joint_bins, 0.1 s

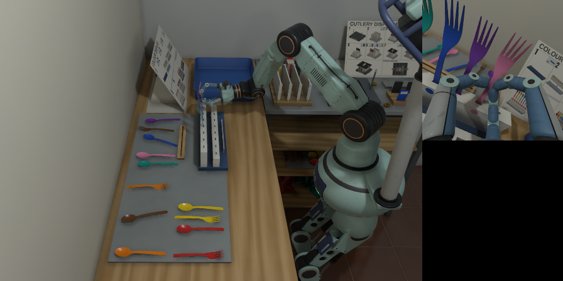R joints 47 50 102 120 73 -65, 564 -336 1006, 98 15 -14, 15 -99 -3, 6, tips 0 -14 132, 7 6 130, -7 6 131. Torso joints 303. Base. Camera 530 1086 1973, -1 -76 -65, -100 0 2

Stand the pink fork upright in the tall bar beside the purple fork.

128 128 128 128 128 128 0 128 128 128 128 128 128 128 128 128 128 128 128 128
